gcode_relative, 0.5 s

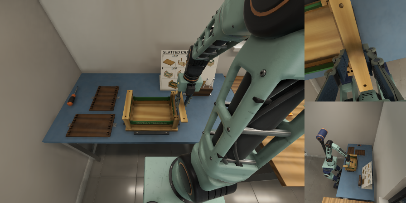R 373 -27 180, -1 0 -100, 0 -100 0, 33. Base. Head 0 53. Camera -5 135 688, 61 0 -79, 0 -100 0

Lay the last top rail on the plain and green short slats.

G91 G1 X7.9 Y7.7 Z-3.6 A-0.2 B-0.3 C0.2 S0.0
